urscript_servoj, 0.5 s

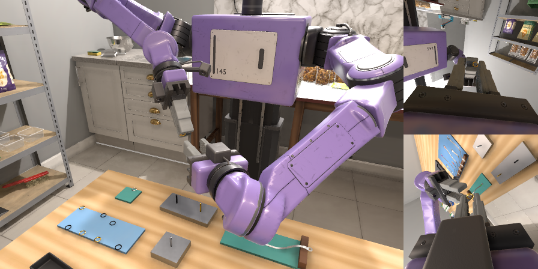R joints 132 41 52 131 -101 -34 155, 453 -14 212, 45 54 -71, -48 -52 -70, 13. L joints 87 22 64 58 148 119 22, 484 28 192, -66 -75 -3, 75 -66 6, 26. Torso joints 736. Base. Camera 912 244 453, -81 -39 -43, -43 90 0
servoj([2.2985, 0.7082, 0.9040, 2.2930, -1.7700, -0.5864, 2.7080]) # right
rq_move(220) # right
servoj([1.5270, 0.3857, 1.1229, 1.0065, 2.5769, 2.0776, 0.3896]) # left
rq_move(185) # left
set_torso([0.736])
set_base([0.000, 0.000, 0.0000])

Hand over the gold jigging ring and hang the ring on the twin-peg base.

servoj([2.2263, 0.7736, 0.9646, 2.3440, -2.0394, -0.5747, 2.8552]) # right
rq_move(228) # right
servoj([1.4652, 0.4194, 1.2174, 1.0498, 2.5897, 2.0275, 0.5077]) # left
set_torso([0.737])
set_base([0.000, 0.000, -0.0006])
